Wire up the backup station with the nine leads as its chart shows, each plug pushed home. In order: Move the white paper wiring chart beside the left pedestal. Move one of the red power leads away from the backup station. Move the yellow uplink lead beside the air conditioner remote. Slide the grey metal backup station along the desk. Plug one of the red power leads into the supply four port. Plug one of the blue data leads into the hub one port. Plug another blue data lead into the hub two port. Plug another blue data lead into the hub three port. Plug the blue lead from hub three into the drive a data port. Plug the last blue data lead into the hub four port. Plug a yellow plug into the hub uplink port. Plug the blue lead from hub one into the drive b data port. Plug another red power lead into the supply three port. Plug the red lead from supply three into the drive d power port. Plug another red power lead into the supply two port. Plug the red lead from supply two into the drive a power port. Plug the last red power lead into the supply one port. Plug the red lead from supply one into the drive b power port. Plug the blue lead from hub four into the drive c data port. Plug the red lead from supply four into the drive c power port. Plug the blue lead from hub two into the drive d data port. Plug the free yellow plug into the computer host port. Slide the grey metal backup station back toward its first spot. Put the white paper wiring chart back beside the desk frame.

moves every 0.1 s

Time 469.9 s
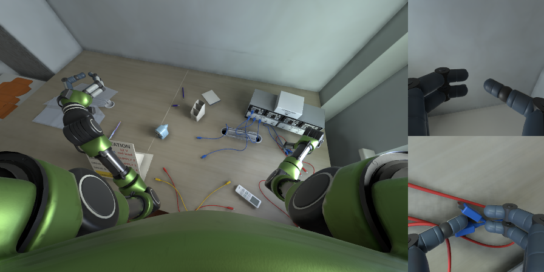C562 R638715337472594520423466553021t500481630i512518631m488518631e581648273 L392586361509487599401489507020t500519630i512482631m488482630e440655254 E500562

R493499503
R492499501
R491499499
R489500498
R488499498
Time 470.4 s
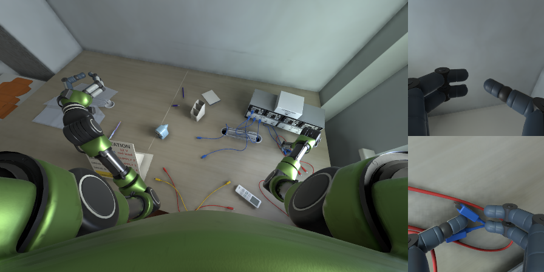C562 R635715337472594520423466553021t500481630i512518631m488518631e579649272 L392586361509487599401489507020t500519630i512482631m488482630e440655253 E500562

R488499498
R488499498
R488500498
R488500499
R488499499
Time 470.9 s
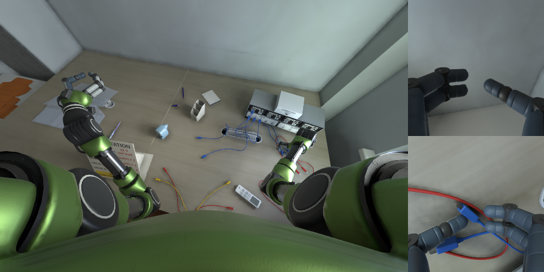C562 R629715337472594520423466553021t500481630i512518631m488518631e576651270 L392586361509487599401489507020t500519630i512482631m488482630e440655254 E500562

R488499498
R488499498
R488499498
R488499498
R489500498
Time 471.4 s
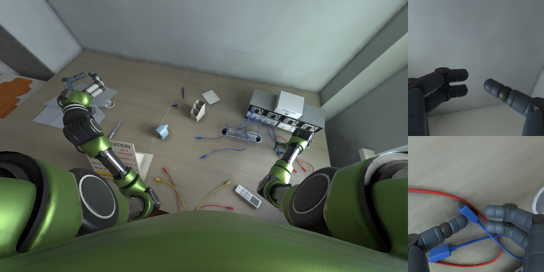C562 R624715336472594520423466553021t500481630i512518631m488518631e573652267 L392586361509487599401489507020t500519630i512482631m488482630e440655254 E500562

R491498499
R495493499
R498485499
R499478499
R500474499
